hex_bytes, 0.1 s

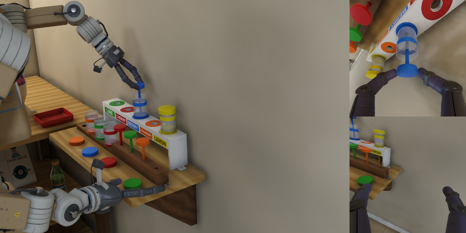R -121 628 1146, 63 21 75, 78 -16 -61, 126, tips 0 -74 146, 0 74 147. L -146 520 1645, 63 77 -12, 18 1 98, 34, tips 0 25 146, 0 -26 146. Base. Camera 741, -2 36 93, 100 4 0

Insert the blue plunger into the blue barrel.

8008008008008008000008008008008008008008157FF81E800800800D80800800800800800800800800800
